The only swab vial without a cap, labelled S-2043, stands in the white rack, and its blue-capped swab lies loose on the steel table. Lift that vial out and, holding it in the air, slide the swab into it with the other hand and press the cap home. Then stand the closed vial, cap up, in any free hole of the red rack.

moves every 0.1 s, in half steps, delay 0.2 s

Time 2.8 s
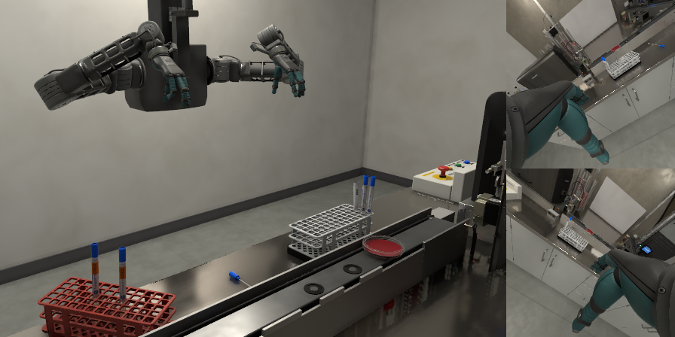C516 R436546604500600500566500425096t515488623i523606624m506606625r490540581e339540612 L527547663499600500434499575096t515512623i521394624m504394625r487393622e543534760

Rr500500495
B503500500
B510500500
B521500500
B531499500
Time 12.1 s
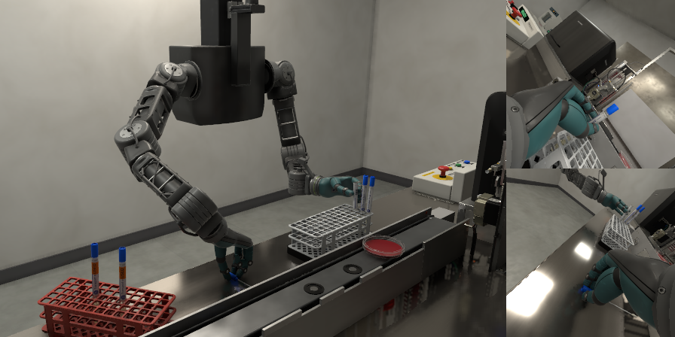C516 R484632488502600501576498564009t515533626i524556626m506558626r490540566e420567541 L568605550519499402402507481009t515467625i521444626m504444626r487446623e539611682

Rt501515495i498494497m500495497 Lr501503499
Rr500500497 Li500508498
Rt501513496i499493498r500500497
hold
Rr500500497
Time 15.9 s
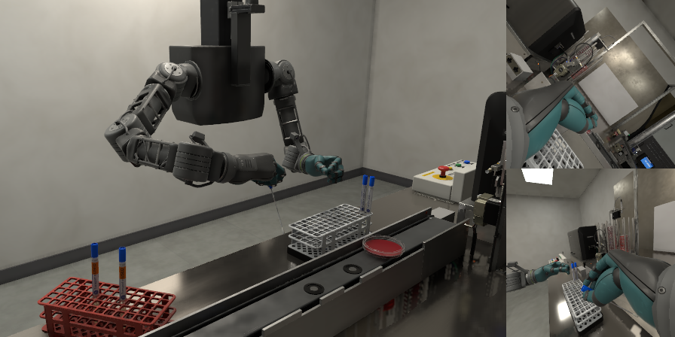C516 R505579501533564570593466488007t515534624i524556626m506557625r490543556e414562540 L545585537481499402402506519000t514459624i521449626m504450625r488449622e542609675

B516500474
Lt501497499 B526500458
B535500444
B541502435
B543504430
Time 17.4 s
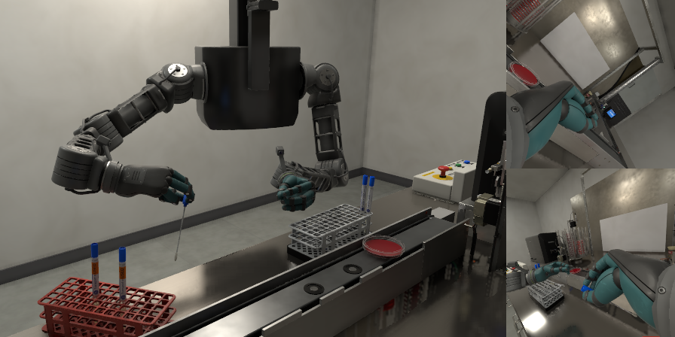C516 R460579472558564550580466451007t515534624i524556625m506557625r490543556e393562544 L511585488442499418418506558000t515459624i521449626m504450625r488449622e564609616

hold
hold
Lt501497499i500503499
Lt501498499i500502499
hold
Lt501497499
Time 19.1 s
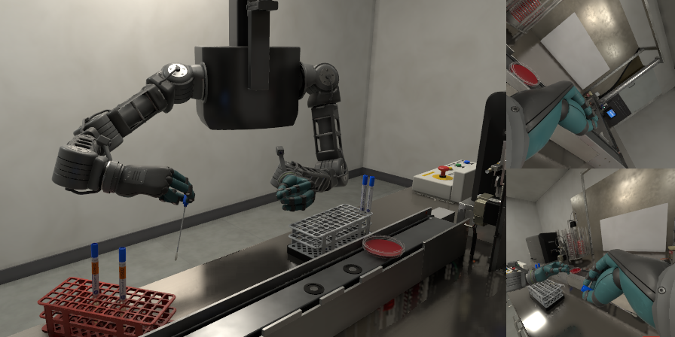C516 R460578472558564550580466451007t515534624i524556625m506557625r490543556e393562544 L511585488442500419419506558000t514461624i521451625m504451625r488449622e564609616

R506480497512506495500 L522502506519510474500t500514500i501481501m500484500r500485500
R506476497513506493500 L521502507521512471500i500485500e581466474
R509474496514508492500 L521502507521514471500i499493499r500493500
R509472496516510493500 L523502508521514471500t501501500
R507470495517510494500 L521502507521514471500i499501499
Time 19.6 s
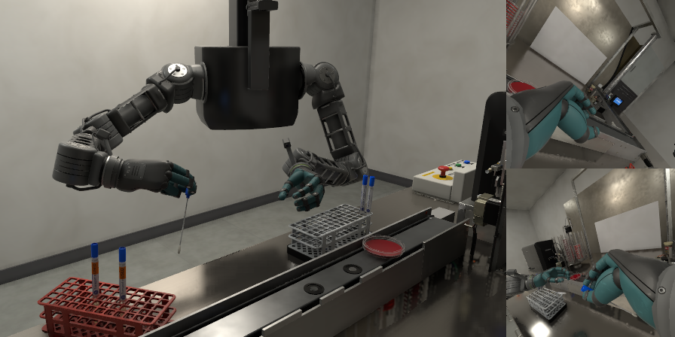C516 R462572471565554553575468442007t515534624i524556625m506557625r490543556e393562544 L517587491438529427428514567028t514475624i522431627m504433625r488432622e583602611

R507470495516510493500 L519502506521514471500
R509470496516508493500 L520502505521512471500
R509472496516508493500 L521504507521512471500e548450472
R509470496516510493500 L521502507521512471500
R509470496516510493500 L521502507519514470500
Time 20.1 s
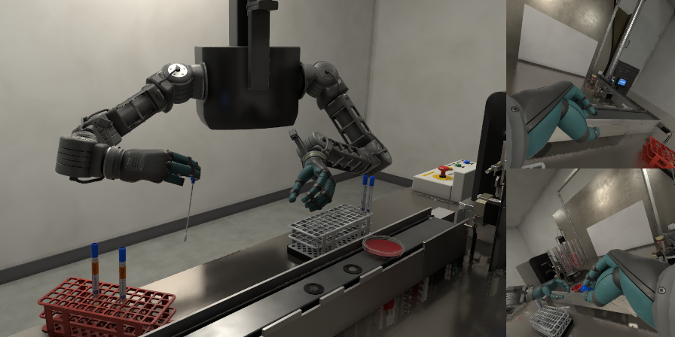C516 R465564470572542555568473431007t515534624i524556625m506557625r490543556e392562545 L523589493442558442441518578028t515475624i521432626m504432625r487432622e598590604

R509470496517510494500 L518504505521514471500
R509470496518510492500 L518506505521512471500
R509472496517510491500 L520504505521512471500
R509472496516508493500 L519504506521514471500
R509470496516508493500 L519504506521514471500e513458473
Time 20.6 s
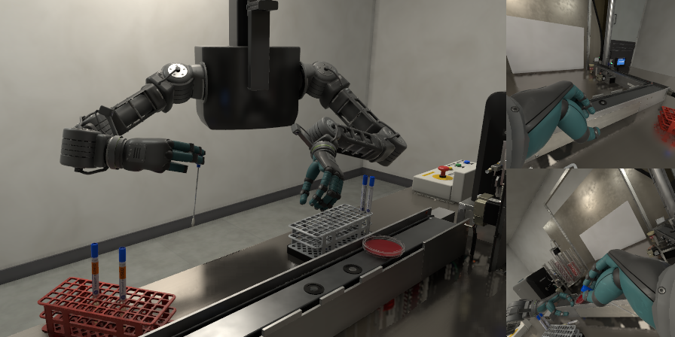C516 R467556469579530554560480423007t515534624i524556625m506557625r490543556e390562546 L528591495454579460454518587028t515475624i521432626m504432625r487432622e604581598

R509468496516510493500e488490505 L519506506521514471500e511460476
R508470498516510493500t503512497 L521508507520514472500e507464479
R508472498516510493500 L523508508519518474500
R509474496516510493500 L525510509519520474500
R511472497516508493500 L526508510521522475500
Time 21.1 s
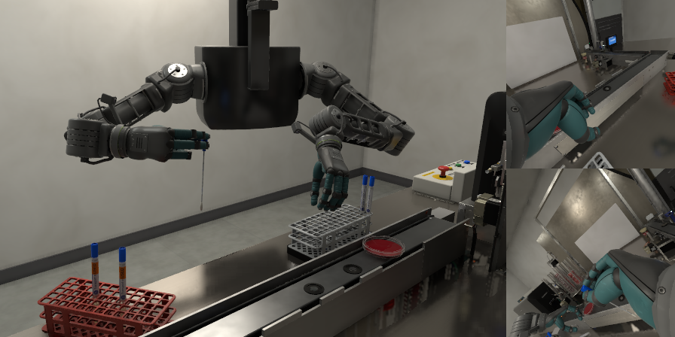C516 R470547468585517550552488416007t516534624i524556625m506557625r490543556e388560547 L534593498473594481470511595028t515475624i521432626m504432625r487432622e607571592

R510474499515506494500 L525510512520522477500
R506478497512506495500e498504503 L527510513519524479500
R505482498510506494500e501510503 L527512513518526480500
R505486498509506496500e500508504 L531512515517528482500
R504488500506504497500e498500503 L530512517516530484500
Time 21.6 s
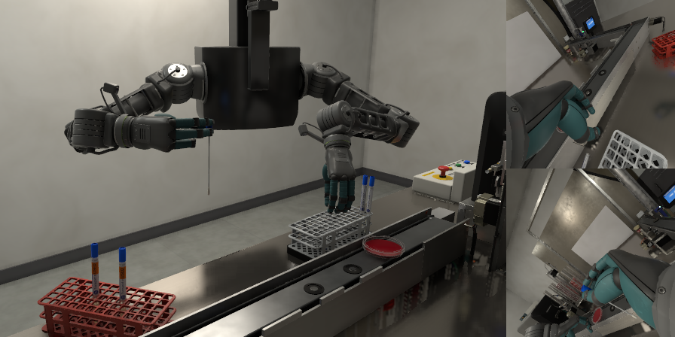C516 R472540467589506546546496411007t516534625i524556625m506557625r490543556e386560548 L543596502493600502492498600028t515475624i521432626m504432625r487432622e609564589

R503492499 L531514518517532486500
L530514517516532488500
L531514518515532490500
L532514520517534491500
L532514520517534494500
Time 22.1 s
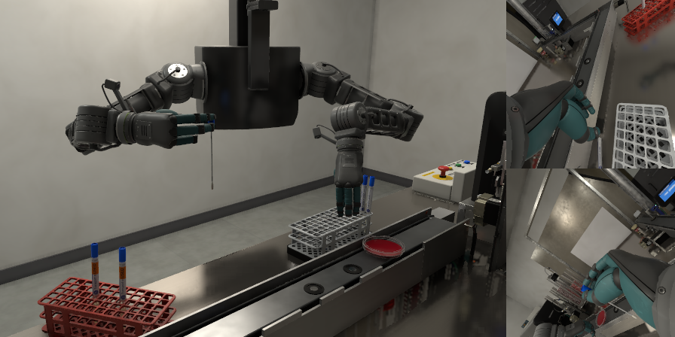C516 R473538466590502544544499410007t516534625i524556625m506557625r490543556e386560549 L551600507509598516519482597028t515475624i521432626m504432625r487432622e612560590

L532514520517534494500
L532514520517534494500
Rt501512496 L532514520515534494500
L530514519515534494500
L532516520517532494500
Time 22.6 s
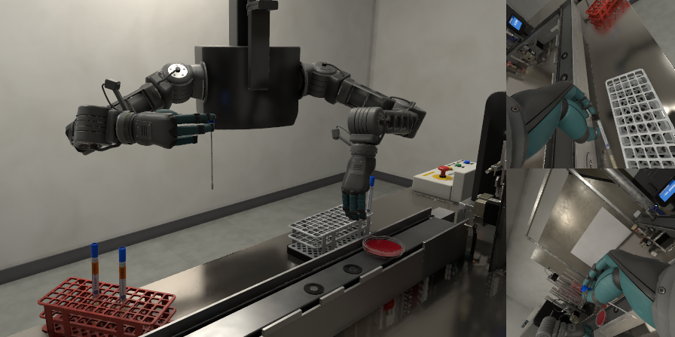C516 R473538466590502544544499410007t516534625i524556625m506557625r490543556e386560549 L561603513522594526547466582028t515475624i521432626m504432625r487432622e615558592

L530518519516532495500
L527526517514528496500
L518544513509520496500
L510558506506510497500
L503560502503504499500
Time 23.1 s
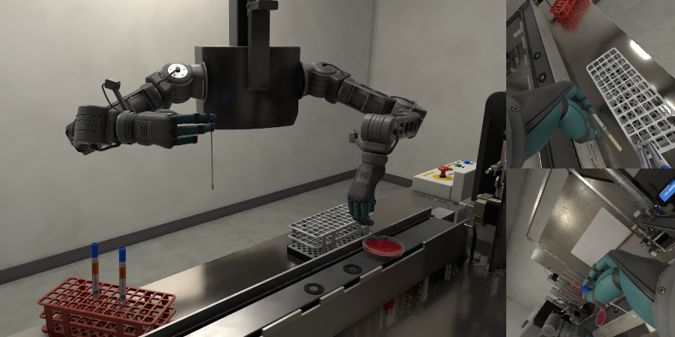C516 R473538466590502544544499410007t516534625i524556625m506557625r490543556e386560549 L569610518534589530566454560028t515475624i521432626m504432625r487432622e615558594

L500552500
L500530500
L500510500
R500500500
hold
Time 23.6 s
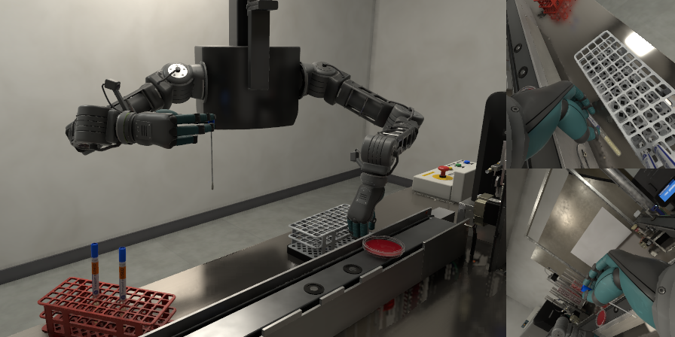C516 R473538466590502544544499410007t516534625i524556625m506557625r490543556e386560549 L570621518535588531567453558028t515475624i521432626m504432625r487432622e614562594

hold
hold
hold
L499500497
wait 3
R503514506494496506500
R508528511487492511500
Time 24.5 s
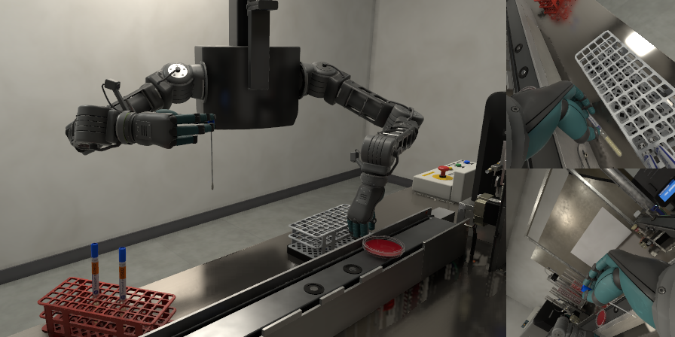C516 R473538466590502544544499410007t516534625i524556625m506557625r490543556e386560549 L570621518535588531567453558028t515475624i521432626m504432625r487432622e614562594

R510542515481490514500
R514552517477486517500
R513558519473484519500
R513560519472484521500
R511560518472484521500
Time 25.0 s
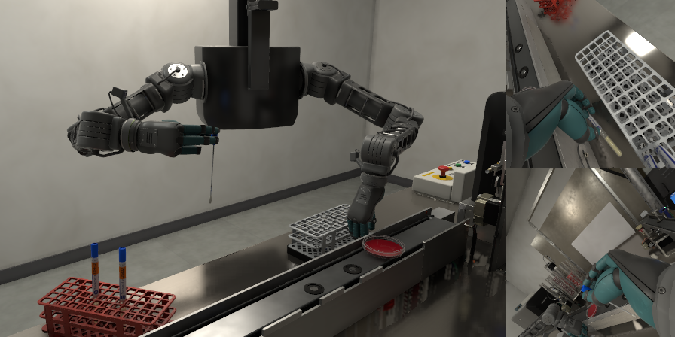C516 R475547470585517549551492414007t516534625i524556625m506557625r490543556e388562548 L570621518535588531567453558028t515475624i521432626m504432625r487432622e614562594

R509560517472484521500
R509560517473486519500e502500497
R507560516473486519500 Le504492497
R506560515472484521500
R507560513474484522500
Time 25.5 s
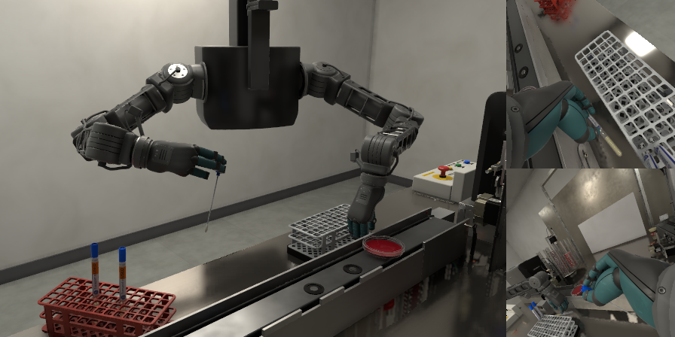C516 R478566475571548552566481427007t516534625i524556625m506557625r490543556e390564547 L570621518535588531567453558028t515475624i521432626m504432625r487432622e614562594

R508560511474484522500 L502508501
R506562510472484521500 L502520501
R504560509472484521500 L502526501
R502560508473484519500 L502524501
R502560505473484519500 L503524499
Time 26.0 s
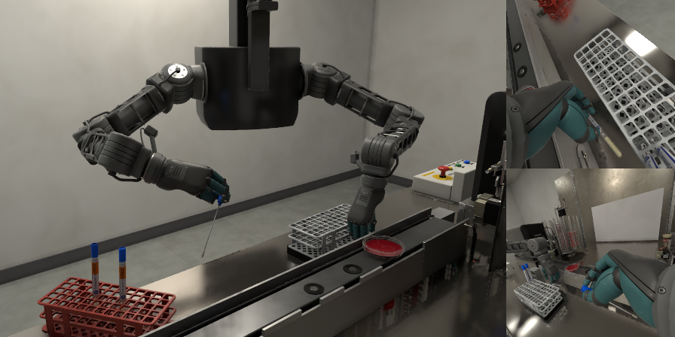C516 R478583478552572546580479443007t516534625i524556625m506557625r490543556e392565546 L570623518535588531567453558028t515475624i521432626m504432625r487432622e614562594

R502560505472486521500e500498500 L503522499
R502558505472486521500e500498500 L502518501
R501558503472484521500e502502501 L500512500
R501558503473484519500e503504499 L500512500
R501556503473484519500 L501510498
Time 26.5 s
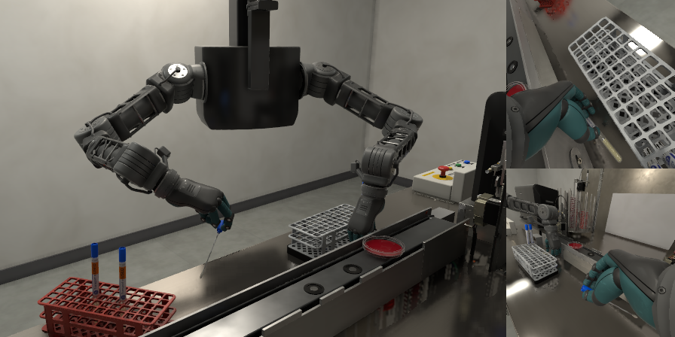C516 R478598479533589532589482459007t516534625i524556625m506557625r490543556e392565546 L571628518535588531567453558028t515475624i521432626m504432625r487432622e613564594

R500556500472484521500 L500510500m500499501
R500556500472486521500 L501512503
R500552500473486519500 L503512504r500497501
R498550499477486517500 Lm500496502
R498554499484492512500 Lm500495502r500494502
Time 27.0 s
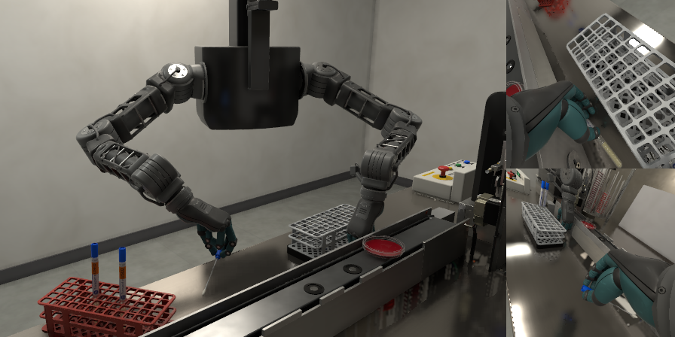C516 R477614478512599512597491476007t516534625i524556625m506557625r490543556e393567547 L570630518535589530567454558027t515475624i521432626m504435624r488435621e613565594

R500556500492496507500 Lr500493502
R499550502 Lm499494503
R500538500 Lm499494503r499492502
R500528500 Lm499493503r499491503
R500520500
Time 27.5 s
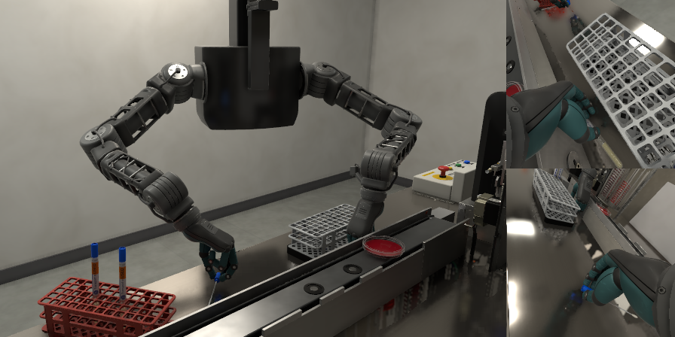C516 R477628477502600499599498484007t516534625i524556625m506557625r490543556e395571547 L570630518535589530567454558027t515475624i521432626m505435624r488435620e613565594

R499512502 Lm499495501r499490503
Lr499489503
hold
Lr499488503
hold
Lm499497501r500487503
Rt500509497i499495498m499497499 L503510502m499497500r500486503
Rt500503499i500498499m500499499 L495508497m499498500
Rt500499500i500501500m500501500 L486506492r499485503
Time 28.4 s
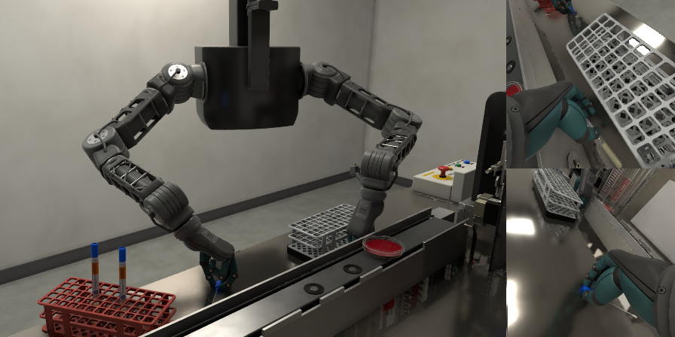C516 R477632477503600499599497484007t516534624i524556625m506557625r490543556e396572548 L570630518535589530567454558028t515475624i521432626m504431626r488435621e613565594

Rt500497500i500503500m500503500 L475506484r499484504
Rt500495500i500505500m500505500 L466506479
Rt500490500i501512500m500510500r500498504 L458508476m501502500r498485503
Rt499489500i499510500m500507500r500497506 L452508475r498485503
Rt499489500i499506500r500498508 L448508473m501503500
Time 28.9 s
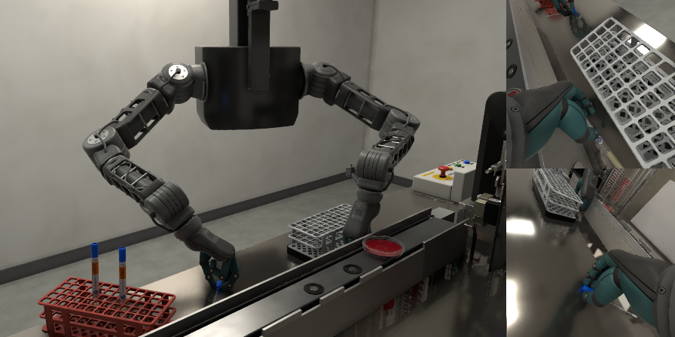C516 R477632477503600499599497484012t516533624i525559625m506560625r490543556e396572548 L566630514535589530566454559029t515475624i521432626m503429626r488433621e609565590

L448506471r500499500
Rt499494501r500500504 L451502468r501504499
Rm500501501 L451502468r501505499
Rr500500502 L450500470r501506498
Rt500498501 L452500471r500505499
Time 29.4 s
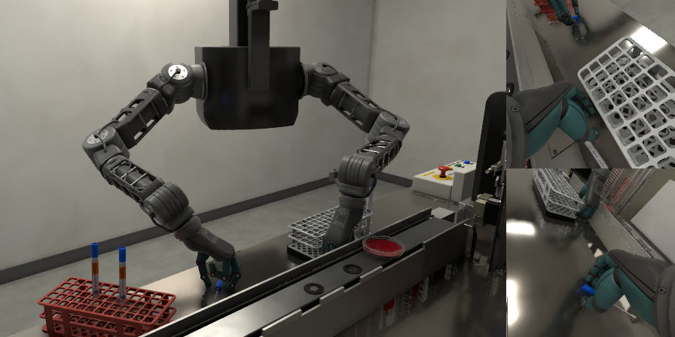C516 R477633477502600499599497484030t515523624i524568625m506567625r490540564e396572548 L553631506536588531567453558028t515475624i521432626m504432626r487424623e598566581

L452500471
Rt500499501 L450500470r500502500
L449500472
Rt499500500 L450500474
L449502481
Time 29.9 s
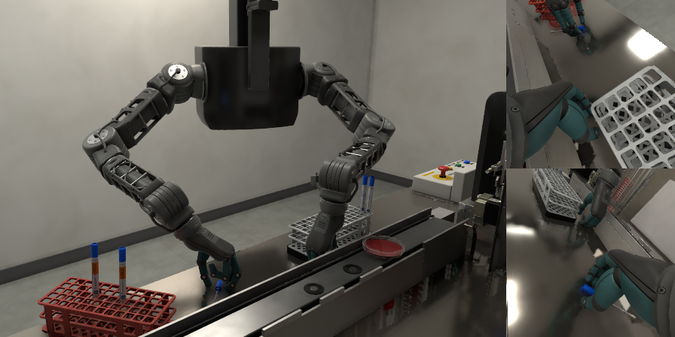C516 R477632477502600499599498484030t515523625i524568625m506568626r490540566e396572548 L539631497536588531567453558028t515475624i521432626m504432626r487431622e581565572

Rt499500500 L449502485
Rt499501500 L455500491500500500500e459488486
L462500495e469488490
L471500498e479492493
Rt499501500 L477502501e487494495
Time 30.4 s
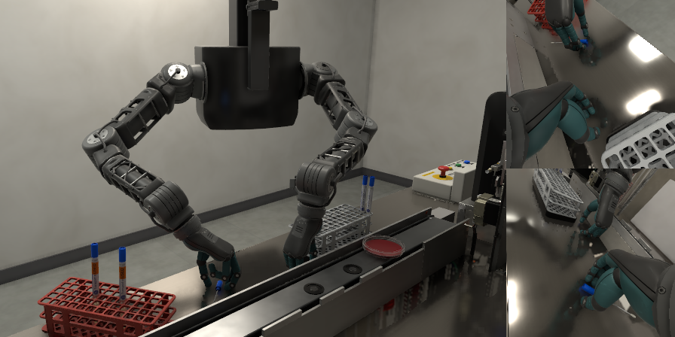C516 R477632477502600499599498484030t515524625i524568625m506568626r490540566e396572548 L527631493536588531567453558028t515475624i521432626m504432626r488432622e570563568

hold
L497500501
Rt499502500
hold
hold
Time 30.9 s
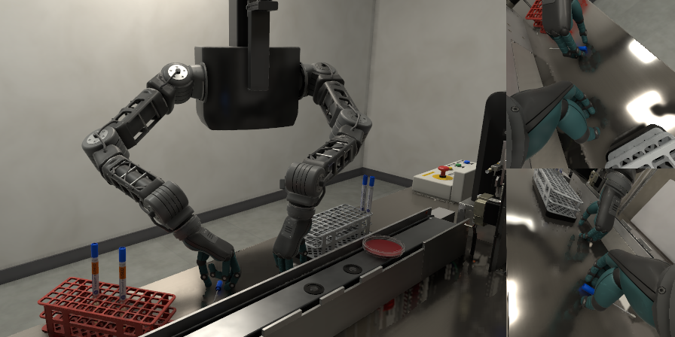C516 R477632477502600500599498484029t515524624i524568625m506568626r490540566e396572548 L522631493536588531567453558028t515475624i521432626m504432626r488432622e567562567

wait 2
Rt499502499
Rt499503499 L502502501
hold
L502500501
Rt500502500
hold
R502504501 L500498500
Re503490499 L500492500e500490500
R502506501e504486500 L500484500e500482500
Re508484502 L502478501e500476500
Rt500501500e510484503 L502474501e500474500
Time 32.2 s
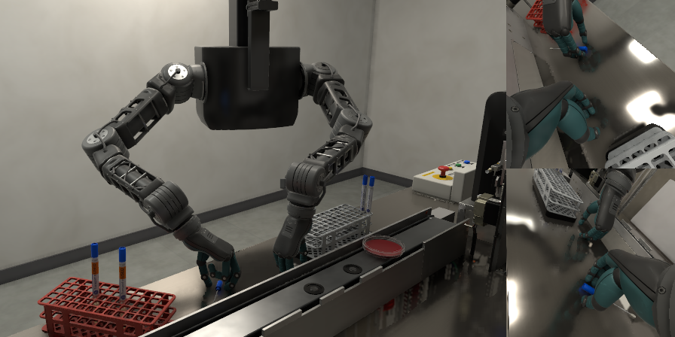C516 R477632477502600500599498484028t515525624i524568625m506568626r490540566e396572548 L522630493536588531567453558028t515475624i521432626m504432626r488432622e567561567

Re510482503 L502468501e500470500
Re511480504 L500466500e500466500
Re514478503 L500462500e500460500
Re514476503 L500460500e500458500
Re516478504 L502458501e500460500
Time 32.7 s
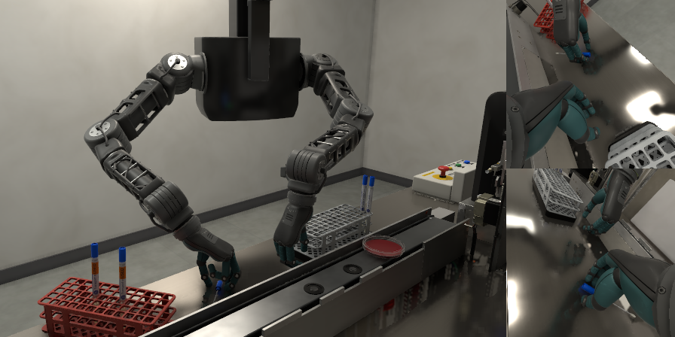C516 R477632477502600500599498484028t515526624i524568625m506568626r490540566e398566548 L522622493536588531567453558028t515475624i521432626m504432626r488432622e567553567

Re516476504 L501458503e500460500
Rt500500501e519474504 L501458503e500458500
Re520474502 L500460500e498458499
R499506502e519478504 L500464500e498460499
R499506502t499500500e517482503 L500468500e500466500
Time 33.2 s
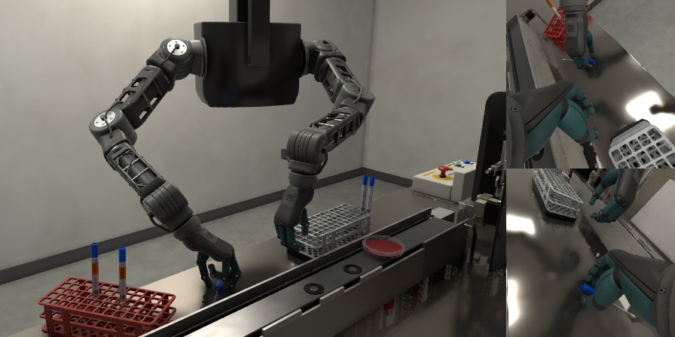C516 R477632477502600500599498484028t515526624i524568625m506568626r490540566e402559548 L522611493536588531567453558028t515475624i521432626m504432626r488432622e567542567

Re514484503 L501472503e500470500
Re512488502 L500476500e500476500
Rt499499499e511490501 L500482500e500482500
R501504503 L500488500e500488500
R501504503t499499500
